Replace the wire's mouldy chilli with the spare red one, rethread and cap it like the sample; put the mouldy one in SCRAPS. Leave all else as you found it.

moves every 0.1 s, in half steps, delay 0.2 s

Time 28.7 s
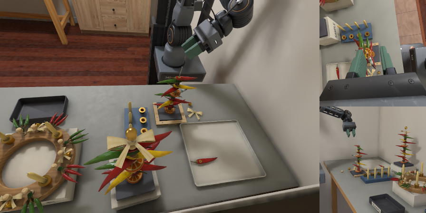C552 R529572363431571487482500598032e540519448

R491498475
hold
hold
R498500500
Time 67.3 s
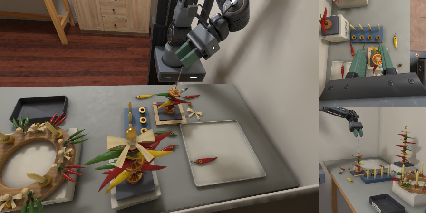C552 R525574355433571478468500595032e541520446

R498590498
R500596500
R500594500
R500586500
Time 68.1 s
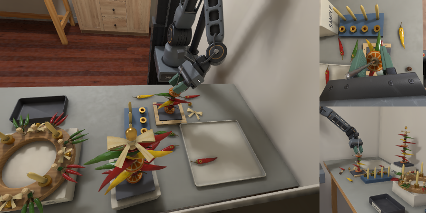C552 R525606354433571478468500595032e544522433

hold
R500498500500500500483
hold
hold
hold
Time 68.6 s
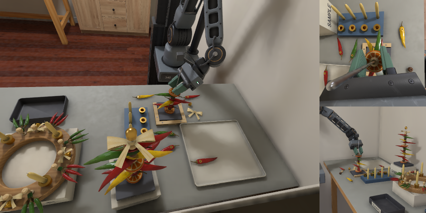C552 R525607354433571478468500595032e544522433

hold
hold
hold
hold
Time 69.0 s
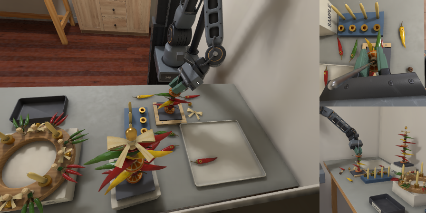C552 R525607354433571478468500595019e544522433

R500484500
R500462500
R500430500
R500406500
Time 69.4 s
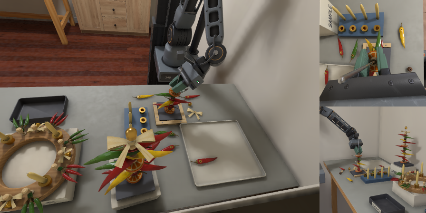C552 R525603354433571478468500595019e543521435

R500392502
R502390500
R504400501
R509422504500502500500
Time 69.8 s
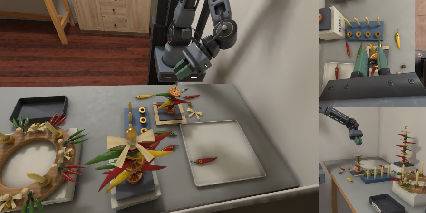C552 R525582354433571477468500595019e541520444

R534472514500506500500
R558524523500508500500
R574560529500510500500
R575574531500512500500
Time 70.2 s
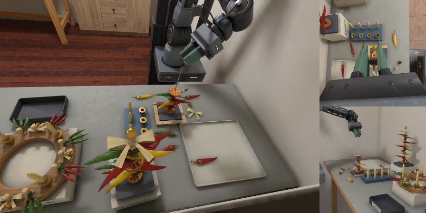C552 R532574357432571480471500596019e541520446

R575580531500510500500
R574582529500510498500
R569586530500510498500
R564590526500510498500
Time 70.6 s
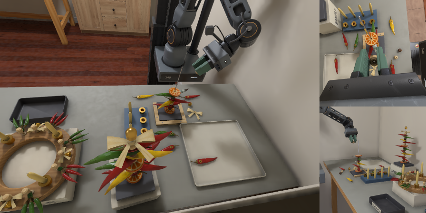C552 R548590364431570484479500598019e546521440

R556596523502510498500
R549600519500510498500
R541604517500510500500
R534606514500510500500
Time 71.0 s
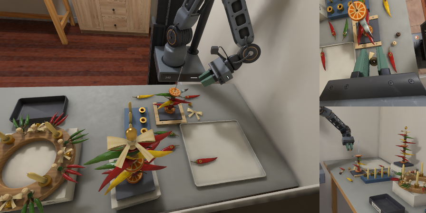C552 R561611369430571490486500599019e556525429

R525608510500510498500
R519608508500508498500
R511592505500506498500
R503572503500506498500
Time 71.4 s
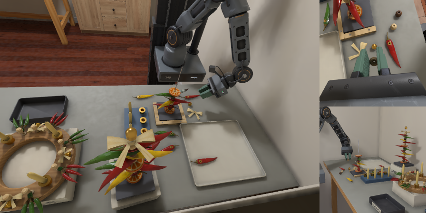C552 R566634371429570495493500600019e567534417

R500546500
R500524500500500500513
R500508500
hold
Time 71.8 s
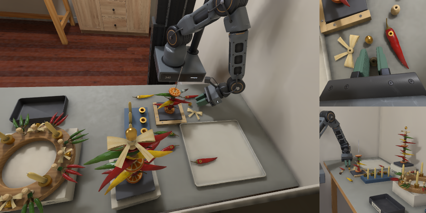C552 R567645372429571497496500600019e572540411

hold
hold
hold
hold
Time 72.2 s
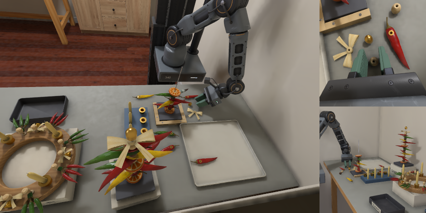C552 R567645372429571497495500600032e572540411

hold
R498484500
R497466497500498500500
R487438495500494500500
R475416490500492500500
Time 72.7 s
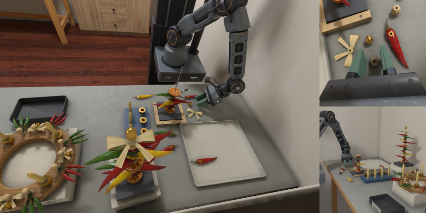C552 R567642371429571496495500600032e570538413

R464404486500492500500
R457404482500490500500
R451406481500490502500
R447406478500490502500
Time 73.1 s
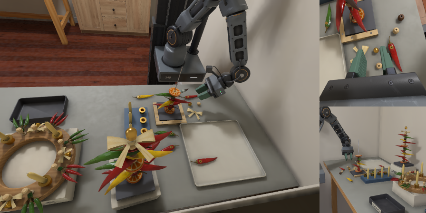C552 R560623369430571492488500599032e560528423

R446410478500490502500
R444412477500490500500
R442412477500490500500
R440412474500490502500
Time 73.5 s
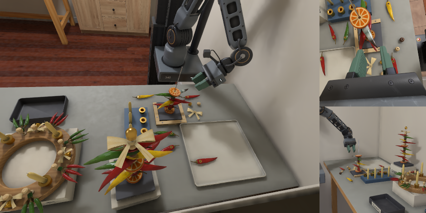C552 R548603364431571487481500598032e549522434

R440414474500490502500
R438416474500490502500
R438418476500490502500
R444424477500490500500
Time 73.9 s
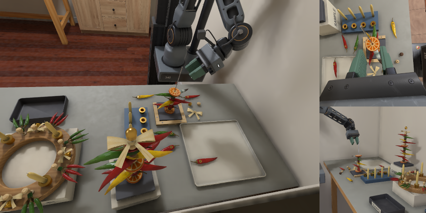C552 R535585358432571482474500596032e543520443

R459442483500492500500
R474462488
R487482493500498502500
hold
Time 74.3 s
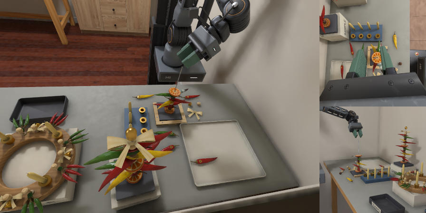C552 R526572355433571478468500595032e540519447

hold
hold
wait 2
R500514500498500502531
R500532500497500505500
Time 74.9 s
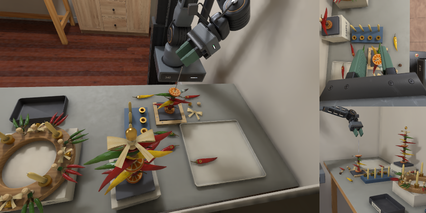C552 R525571354433571478468500595032e540519447

R500558500498500510500
R502580500497500514500
R502594500495500515500
R502598500495500515500
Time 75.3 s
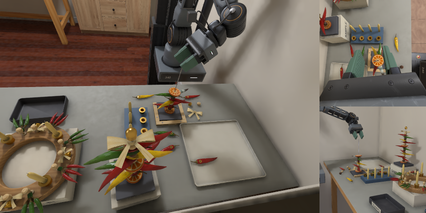C552 R525580355429567476468500595050e542520443

R500596500495500515500
R502590498495500513500
R502568500496500509500
R500542500
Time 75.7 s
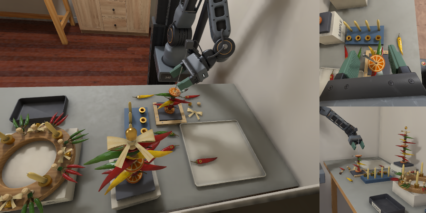C552 R526601354422557474468500595063e546523432

R500520502
R500506500
hold
R500500500500500500483
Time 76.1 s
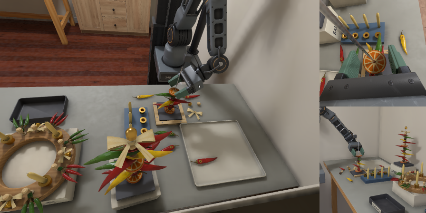C552 R526609355420554473468500595063e547524427

R500500500
hold
hold
hold
hold
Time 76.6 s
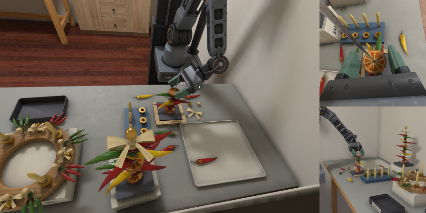C552 R526609355420554473468500595052e547524427

hold
hold
R500484500
R500464500
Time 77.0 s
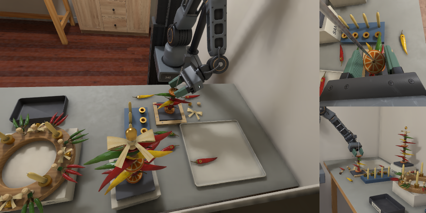C552 R526609355420554473468500595047e547524427

R500436500
R500412500
R500396500
R500392502
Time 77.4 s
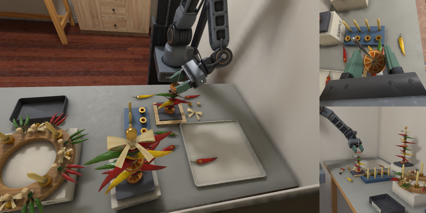C552 R526596354421554473468500595047e545522435

R500392502
R499396504500502500500
R494418519500510500500
R489448539500518500500
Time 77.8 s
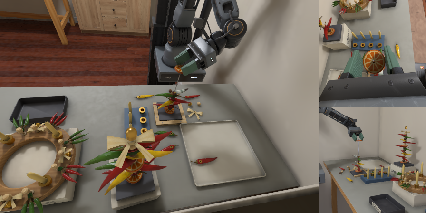C552 R526573355421555473468500595047e541520445

R486502556500520500500
R483552566500520500500
R483580568502520502500
R486588564502518500500
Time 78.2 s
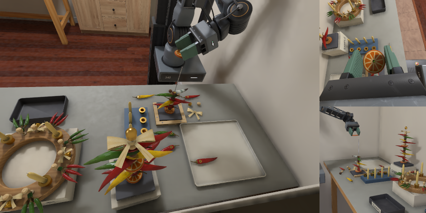C552 R523572366418555484481501598047e540519451

R487590559500516500500
R487592557500514500500
R489596551500514500500
R490598547500514498500
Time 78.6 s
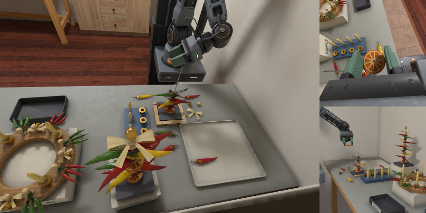C552 R520591379416554494493500600047e540519450

R491598541500514498500
R492600537500514498500
R493604531500514500500
R494604525502514500500
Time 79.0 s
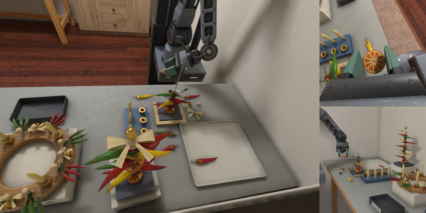C552 R518612388416554502503501600047e543521439

R498604520500512498500
R499602514500512498500
R498588508500510498500
R500566502500508500500
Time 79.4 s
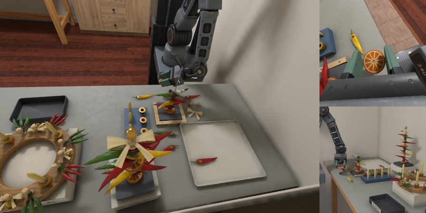C552 R517635393417554511513500599047e550529417

R500540500
R502522500500500498515
R500508500
R500502500
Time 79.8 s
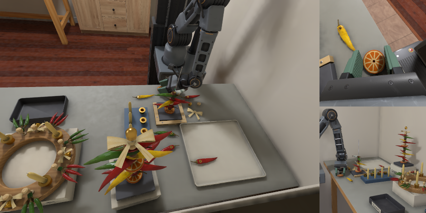C552 R517645393417554514516500599047e552536407

hold
hold
hold
hold
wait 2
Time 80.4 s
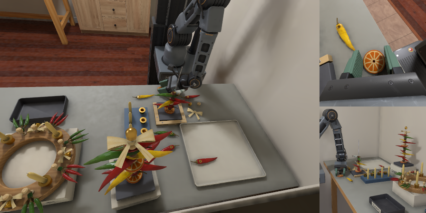C552 R517645393417554514516500599054e552536407

hold
hold
hold
R500486502
R500464502498496498500
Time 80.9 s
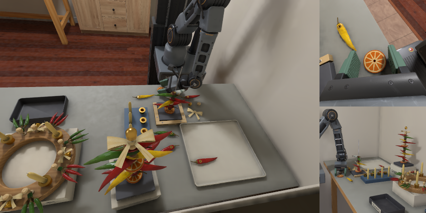C552 R517645393417555514516500599062e552536407

R501432496498492498500
R502410492499490496500
R503398484499488496500
R502394480501488496469
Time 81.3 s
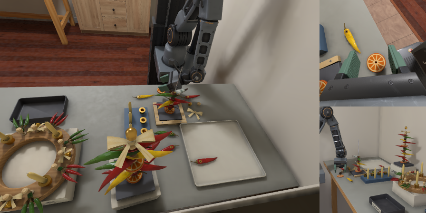C552 R517632392418556509511500599062e548527421

R504392474501488496500
R505394468501486494500
R508396463501486494500
R509396457501486496500
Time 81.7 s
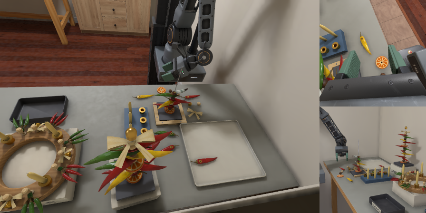C552 R518610387420560502502500600059e542520443

R509398451499486496500
R510402447499486494500
R511404443501486494500
R511406439501484496500
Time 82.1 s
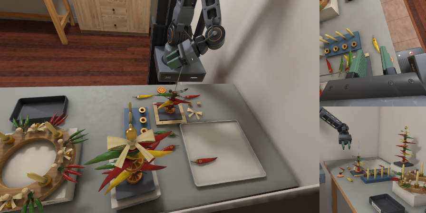C552 R520589377423564494492500600031e539519453

R514410436501484494500
R515418434501482494500
R515448432500480492500
R514482438500478492500
